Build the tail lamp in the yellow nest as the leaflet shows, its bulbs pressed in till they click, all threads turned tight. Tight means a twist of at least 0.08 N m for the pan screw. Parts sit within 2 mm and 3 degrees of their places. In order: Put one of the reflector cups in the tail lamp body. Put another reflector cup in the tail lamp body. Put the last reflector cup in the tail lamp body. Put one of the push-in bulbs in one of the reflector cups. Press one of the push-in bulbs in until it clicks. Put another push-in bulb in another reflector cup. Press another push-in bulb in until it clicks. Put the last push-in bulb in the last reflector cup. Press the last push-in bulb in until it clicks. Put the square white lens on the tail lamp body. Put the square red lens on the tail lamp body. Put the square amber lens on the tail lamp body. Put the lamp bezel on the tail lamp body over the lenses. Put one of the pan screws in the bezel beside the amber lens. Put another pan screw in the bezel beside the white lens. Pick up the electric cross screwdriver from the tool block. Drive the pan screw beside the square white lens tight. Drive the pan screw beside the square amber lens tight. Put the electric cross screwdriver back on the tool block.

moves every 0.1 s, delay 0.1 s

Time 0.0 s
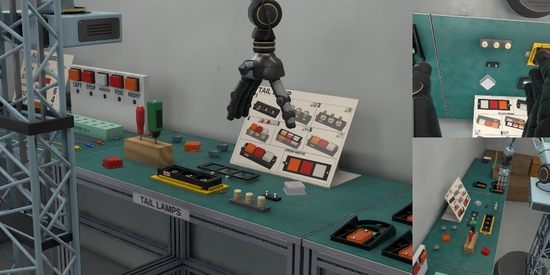C514 R537606706500600500426500568152t500408676i530590678m500590678r470590678e495429704

hold
R499501505t500503500i500497500m500497500r500497500
R497504512t500507500i500493500m500493500r500493500
R495508523t500510500i500490500m500490500r500490500
R492512534t500510499i500490499m500490499r500490499
R490516546t500509499i500490499m500490499r500490499
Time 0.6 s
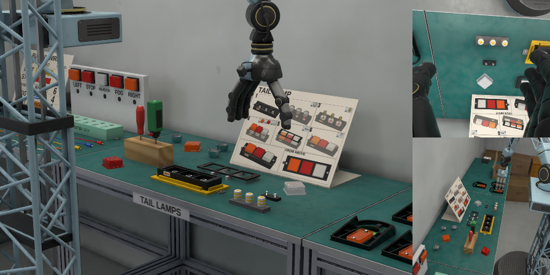C514 R536608713500600500426500568141t500416677i530581679m500581679r470581679e496430708

R489519555t500507500i500490500m500490500r500490500
R487521561t500506500i500490500m500490500r500490500
R486521562500501500500t500507500i500490500m500490500r500490500
R486521562t500507500i500489500m500489500r500489500
R486521562t500508499i500489500m500489500r500489500
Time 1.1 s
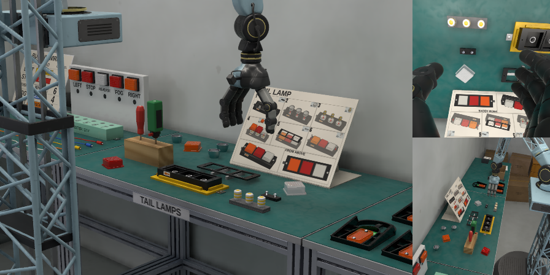C514 R529618741499600500427500568114t500427676i530565678m500565678r470565678e501436731

R486522563501500500500t500509499i500489500m500489500r500489500
R486522562t500509500i500489500m500489500r500489500
R487521562t500509500i500489500m500489500r500489500
R487521562500501500500t500510500i500489500m500489500r500489500
R486521562t500511500i500490500m500490500r500490500
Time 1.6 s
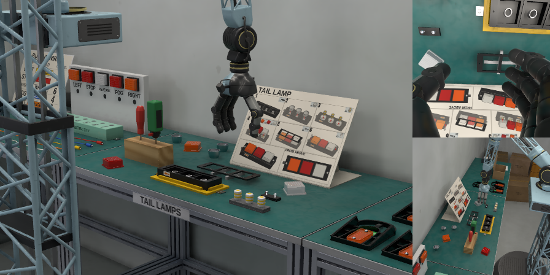C514 R522629773499600500427499569085t500439676i530548678m500548678r470548678e501446758

R486521562t500510500i500495500m500495500r500495500e487522552
R486521562501500500500t500510500i500496500m500496500r500496500e485523550
R486521562t500511500
R486521562t500502500
R487521562t500508499i500494499m500494499r500494499
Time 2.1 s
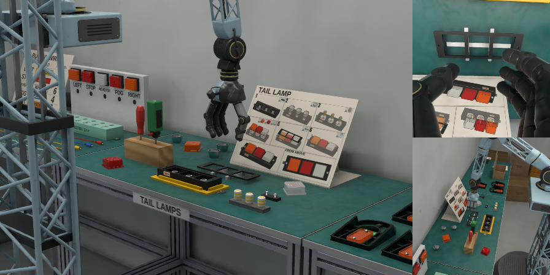C514 R515640804499600500428499569062t500454676i530540678m500540678r470540678e494458785

R486521562501501500500t500502500i500499500m500499500r500499500
R486522562t500502500
R487521561t500502500i500503500m500503500r500503500
R487521560i500502500m500502500r500502500
R487518555e475527533
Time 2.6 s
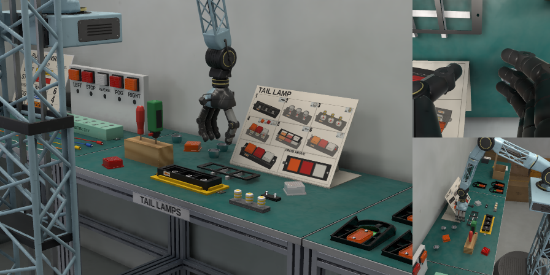C514 R508651836498600500429499570058t500457676i530539678m500539678r470539678e483472806

R489516547
R492512535
R495508524
R498504514
hold
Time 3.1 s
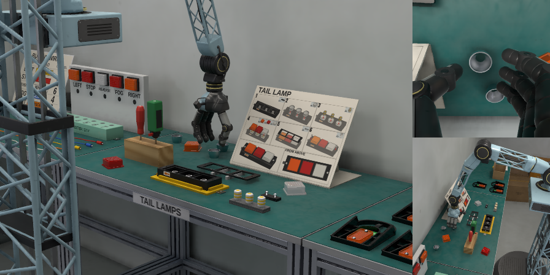C514 R504658856499600500429499570057t500458676i530539678m500539678r470539678e473483819

hold
hold
R501503496
R502508493
R502514493501501500500
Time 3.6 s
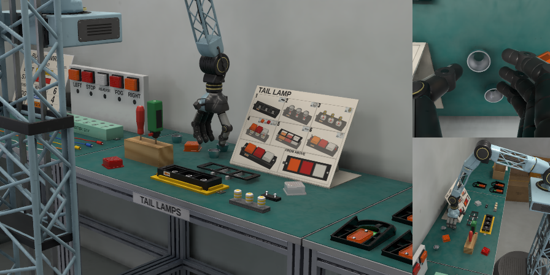C514 R504659855499600501429499570057t500458676i530539678m500539678r470539678e473484819

R502516497t500502500i500499500m500499500r500499500
R501515499t500505500i500495500m500495500r500495500
R499512500t500508500i500492500m500492500r500492500
R499507500t500510500i500489500m500489500r500489500
Rt500501500i500500501m500500501r500500501
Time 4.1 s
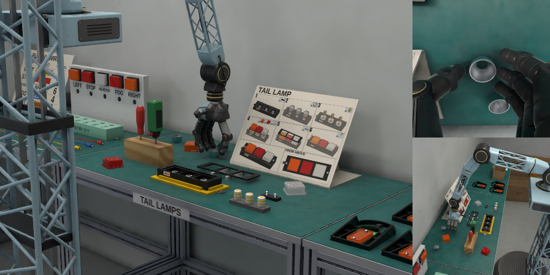C514 R504666854499600502429498571046t500464676i530533678m500533678r470533678e476490818

Rt500504499i500499500m500499500r500499500
Rt500506498i500499499m500497499r500499499
Rt500508499i500496499m500495499r500496499
Rt500506499
Rm500494499
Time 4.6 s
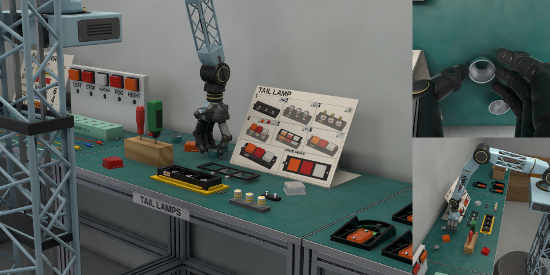C514 R504666854499600502429498571040t500469675i530529677m500532678r470529677e476491819

Rt500505499i500498500m500493499r500498500
R500499499
R500493497500501500500
R499486492500503500500
R497482479500509500500t500505499i500499500m500492498r500499500
R495483463500516500500
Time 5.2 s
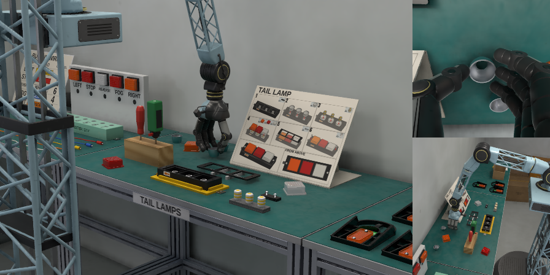C514 R504664853499600502431498572040t500470675i530527677m500533679r470527677e476488818

R494486448500524500500
R493488439500530500500
R492490435499534501500
R492491436499536501500
R491492437500536501500
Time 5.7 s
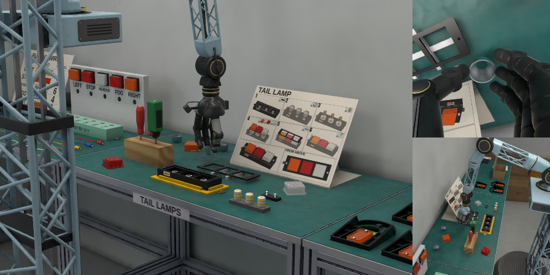C514 R502657830500600502462498592040t500470675i530526677m500533679r470526677e482475808

R492492438500537501500
R493493437499537501500
R492493437499536501500
R491494436500535500500e533494446
R492495435500533500500e531497445
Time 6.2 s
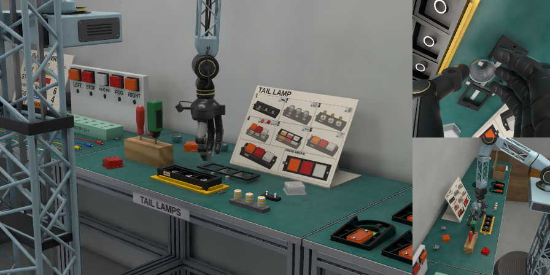C514 R497653795501600502532498595040t500470675i530526677m500533679r470526677e498468787

R492499442500527501500e527501449
R493503452500520501500
R496508469500512500500
R498511483500506500500
R499508494
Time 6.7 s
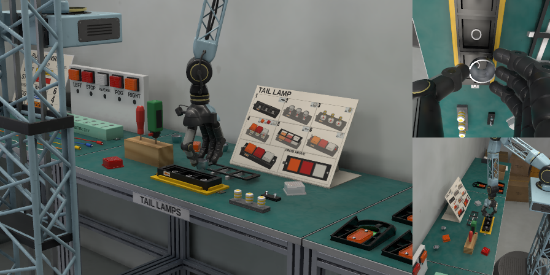C514 R494653769502600502569498572040t500470675i530526677m500533679r470526677e511469762

hold
hold
hold
R500501500
R501502498
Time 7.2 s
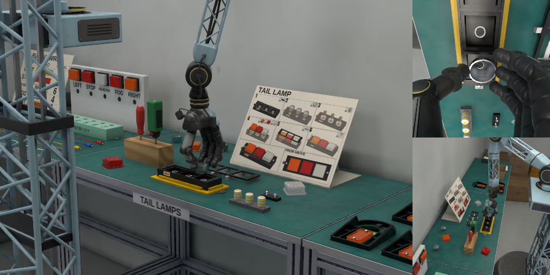C514 R494655767501600501570498571040t500470675i530526677m500533679r470526677e513472760

R501503496
R502504496
R501504496
R501504496
R501504497
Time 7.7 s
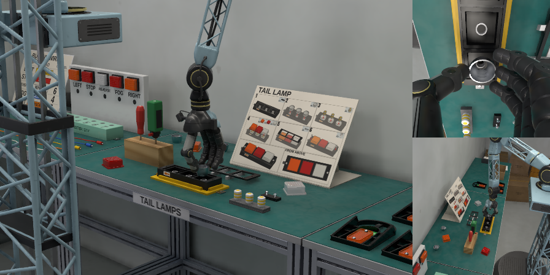C514 R494656766501600501570498571040t500470675i530526677m500533679r470526677e514473759

R502505498
R501505499500500499500
R500506499
R499506500
R500506500
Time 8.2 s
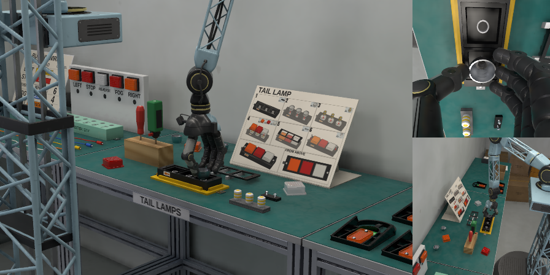C514 R495659765502600501570498571040t500470675i530526677m500533679r470526677e515476758

R500505500t500504500m500493499
Rt500501500m500498500
Rt500500499m500501500
Rt500499500i500501500r500501500
R500500500t500499500i500502500m500501500r500502500
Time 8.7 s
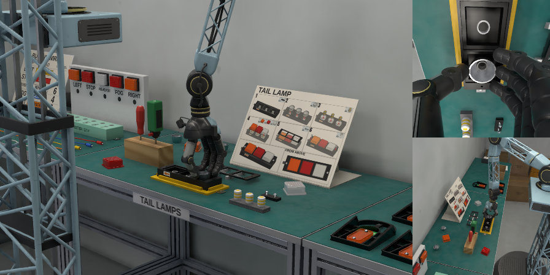C514 R495661765502600501570497571041t500469676i530526677m500534679r470526677e516478758

Rt500499500
Rt500497500i500504500m500503500r500504500
Rt500494500i500507500m500505499r500507500
Ri500507500m500503499r500507500
Rm500500499
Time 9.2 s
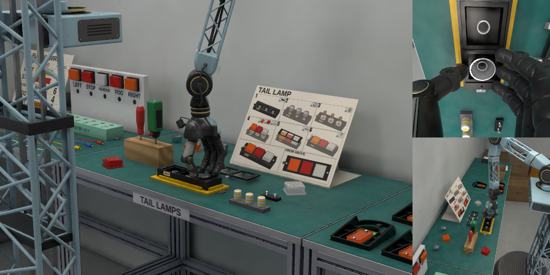C514 R495661765502600501570497571048t500466676i530531677m500537679r470531677e516478758

Ri500503501m500498500r500503501
hold
hold
R500493502t500496500i500503500m500503500r500503500
R500486506m500503500
R499485518t500497500
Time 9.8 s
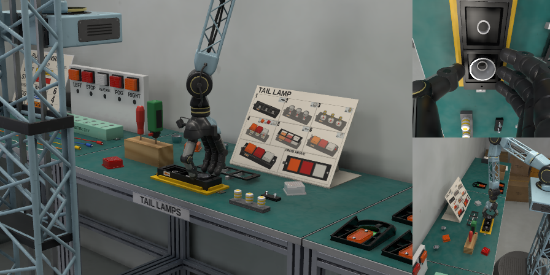C514 R495660765502600501570497571052t500462676i530537678m500537678r470537678e515478758

R497489531
R497493547
R496495558
R495498563
R496500564500499501500e464498557
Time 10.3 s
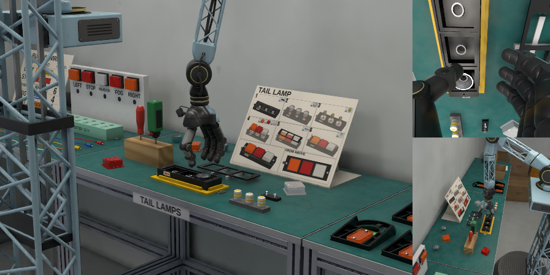C514 R493655782502600501570497571057t500459676i530539678m500539678r470539678e506471776

R497502562e462500555
R500502560500499500500e459502553
R502501559
R505501560
R508501561500499500500e455509544
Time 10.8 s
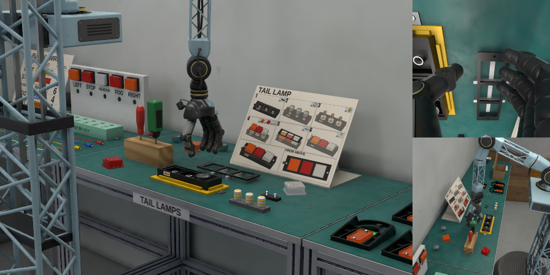C514 R493656814501600501570498572057t500459676i530539678m500539678r470539678e485471804

R512502563e458514539
R516502562e461519535
R520502563e463524532
R521502562501499499500
R523502561
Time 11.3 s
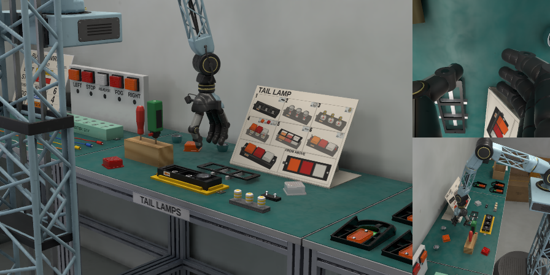C514 R499657846501600501569499572057t500459676i530539678m500539678r470539678e463479824

R522501556
R519501548500499500500
R514501538
R510501527
R507501516
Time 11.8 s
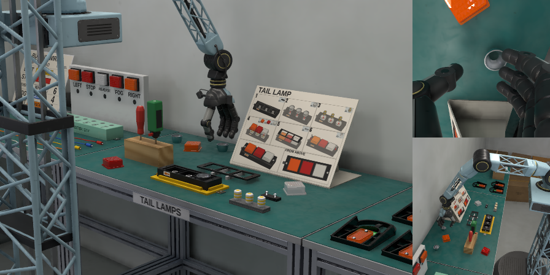C514 R509657873500600500568500573057t500459676i530539678m500539678r470539678e454494832

hold
hold
hold
R500499500
hold
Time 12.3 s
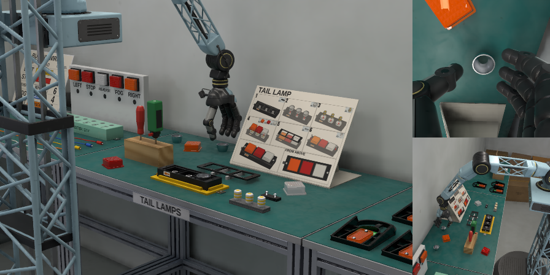C514 R511658877501600501568499573057t500459676i530539678m500539678r470539678e454497833

hold
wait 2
R503505499
R506510499
R505516499
R502518500t500501500i500498500m500498500r500498500
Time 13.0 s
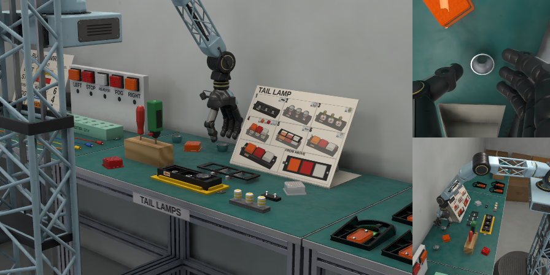C514 R512660877501600501568499573057t500459676i530539678m500539678r470539678e455499832

R499516500t500505500i500495500m500495500r500495500
R500511500501500499500t500508500i500491500m500491500r500491500e499511502
R500506500t500511500i500489500m500489500r500489500
Rt500501500i500499500m500499500r500499500
Rt500503499i500499499m500499499r500499499
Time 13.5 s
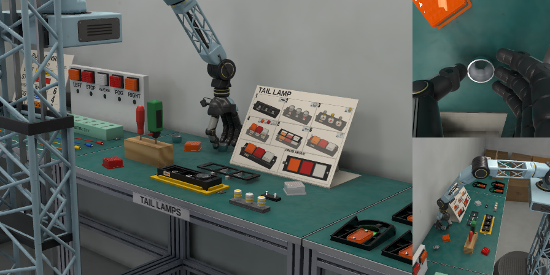C514 R512666877501600501568498573042t500466676i530529678m500531679r470529678e456505833

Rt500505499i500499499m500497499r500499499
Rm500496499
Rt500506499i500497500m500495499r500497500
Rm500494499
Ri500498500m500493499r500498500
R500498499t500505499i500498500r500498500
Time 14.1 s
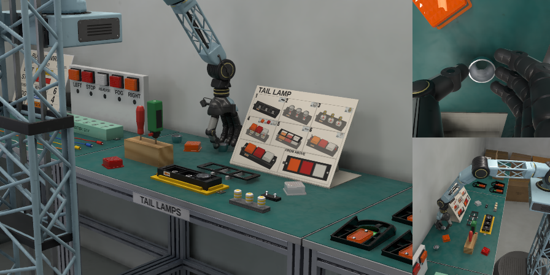C514 R512666877501600501568498573041t500468675i530527677m500532678r470527677e456505833

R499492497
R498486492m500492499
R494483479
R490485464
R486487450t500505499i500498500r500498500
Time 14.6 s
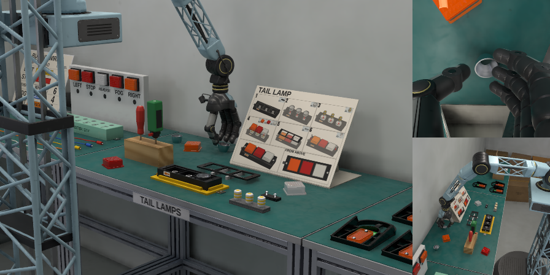C514 R511661871502600502568498573031t500472675i530526677m500526678r470526677e456498832

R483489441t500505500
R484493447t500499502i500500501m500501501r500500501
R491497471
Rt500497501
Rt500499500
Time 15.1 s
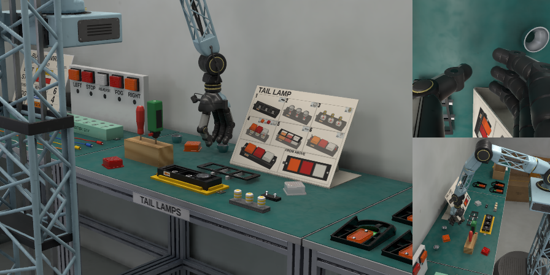C514 R504657849502600502568497573029t500473676i530525678m500526678r470525678e464482824

hold
hold
R502500507t500498500i500502500m500502500r500502500
R505500517t500494500i500505500m500505500r500505500
R509500530t500491500i500509500m500508500r500509500
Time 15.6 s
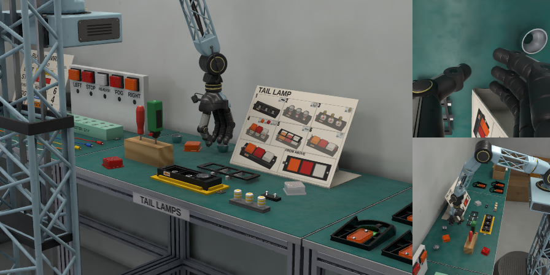C514 R505657851501600502568498573032t500471676i530527678m500527678r470527678e463482825

R511500539t500489500i500511500m500510500r500511500
R512500543t500491500i500509500m500509500r500509500
R512500541
R510500532
R507500521500500500500
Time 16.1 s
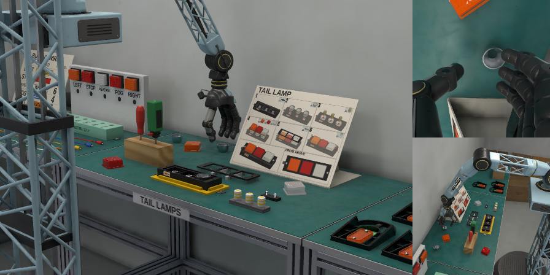C514 R510657871501600501568499573056t500460676i530539678m500539678r470539678e457492831

R504500511
hold
R500500500
hold
R500501500
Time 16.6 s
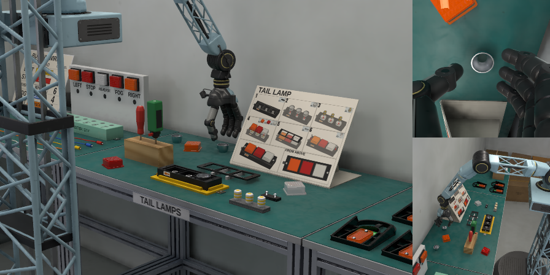C514 R512657875501600501568499573057t500459676i530539678m500539678r470539678e456496832

R501507499
R502513499
R501516500
R500516500t500502500i500498500m500498500r500498500
R499514499t500505500i500494500m500494500r500494500
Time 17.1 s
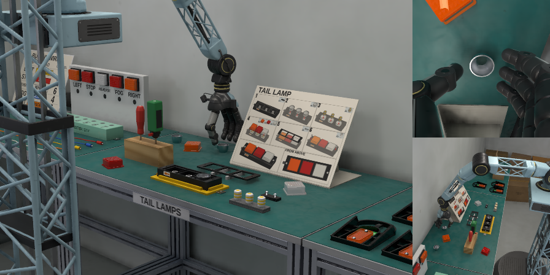C514 R512663875501600501568499573057t500459676i530539678m500539678r470539678e457500832

R501510500501500500500t500509500i500491500m500491500r500491500
R500506500t500511500i500489500m500489500r500489500
Rt500503499i500498499m500498499r500498499
Rt500505499i500498499m500497499r500498499
Rt500506498i500498499m500496498r500498499
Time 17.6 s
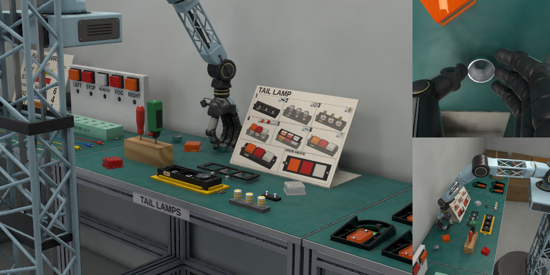C514 R512666875501600501568498573042t500467676i530530678m500532678r470530678e458504832

hold
Rt500506499i500497500m500494499r500497500
Rm500493499
hold
R501499499i500499500m500492499r500499500
R500493497t500505499i500499500m500491499r500499500
R498486493
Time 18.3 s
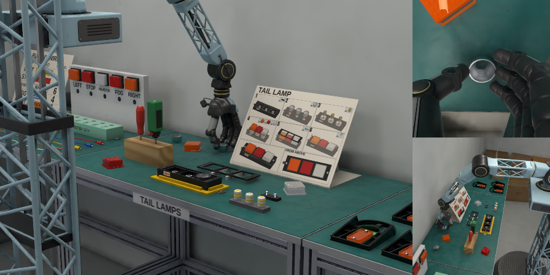C514 R512666875501600502568498573040t500469676i530526678m500532678r470526678e458504831

R494483480e498473498
R490484465e503466494
R485487450
R483489441
R481492436
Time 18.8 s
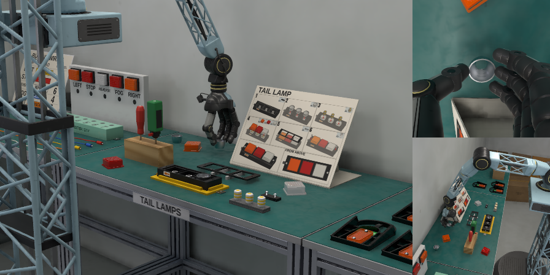C514 R509659862501600502568498573040t500469676i530525677m500532679r470525677e460489829

R481493436
R480494436
R480494435
R481494435
R481494435
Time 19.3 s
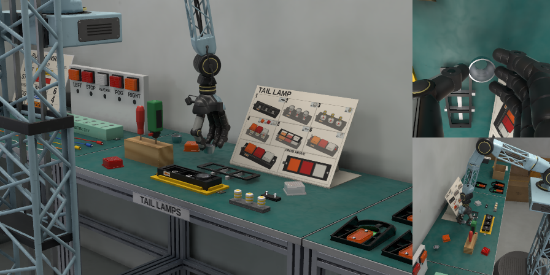C514 R499655829502600502568497573040t500469676i530525677m500532679r470525677e476473813

R481494435
R481494435
R481496436
R481498438
R483501445e530506455
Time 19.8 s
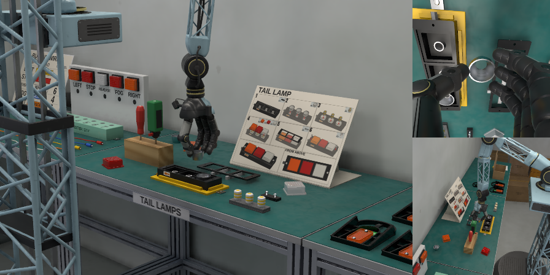C514 R489652796501600502568498573040t500469676i530525677m500532679r470525677e497468789

R486505455e526511461
R491509470499500500500e518513476
R495511485e511513489
R498508495e505510497
Re501504500
